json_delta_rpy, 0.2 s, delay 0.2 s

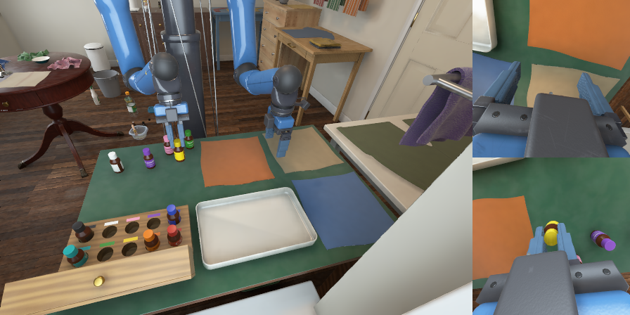R 453 -75 136, 34 0 -94, -1 -100 0, 21. L 498 244 112, 0 0 -100, -100 0 0, 94. Base. Camera 1023 -44 569, -71 21 -67, 25 97 3

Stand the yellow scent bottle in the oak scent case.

{"right": {"position": {"x": 29.0, "y": -22.1, "z": 0.5}, "rotation": {"roll": 0.0, "pitch": -0.2, "yaw": 0.1}, "grip": 0.00}}
